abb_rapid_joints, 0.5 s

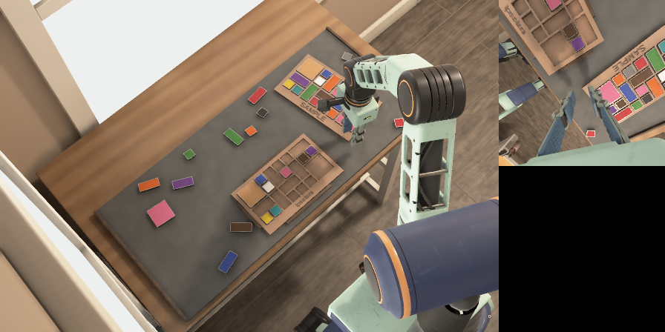R joints 41 26 13 119 -9 36 -97, 389 -210 64, 0 1 -100, 96 -28 0, 32. Torso joints 323. Base. Camera -90 438 1547, 36 -24 -90, -66 -75 -7
MoveAbsJ [41.5,25.8,12.7,119.1,-8.7,36.0,-96.5], vmax, fine, tool0;
g_MoveTo 32.4;
Set_torso [323.1];
Set_base [0.0,0.0,0.0];

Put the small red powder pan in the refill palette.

MoveAbsJ [51.6,29.6,8.3,112.6,-6.2,38.2,-99.8], vmax, fine, tool0;
Set_base [-0.2,0.0,0.0];
